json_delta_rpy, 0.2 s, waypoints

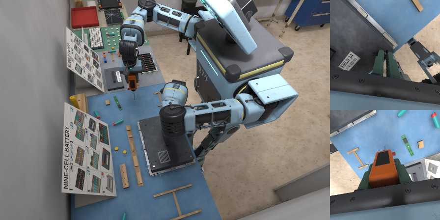R 431 -199 246, 0 -1 -100, 98 -18 0, 42. L 227 -40 88, 0 1 -100, -87 -50 -1, 8. Base. Camera 514 549 988, -21 -55 -81, -95 30 5

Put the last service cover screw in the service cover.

{"right": {"position": {"x": 0.0, "y": 0.3, "z": 0.8}, "grip": 0.27}, "left": {"position": {"x": -2.2, "y": -1.5, "z": -1.9}, "rotation": {"roll": -0.1, "pitch": 0.1, "yaw": 0.0}, "grip": 0.00}}
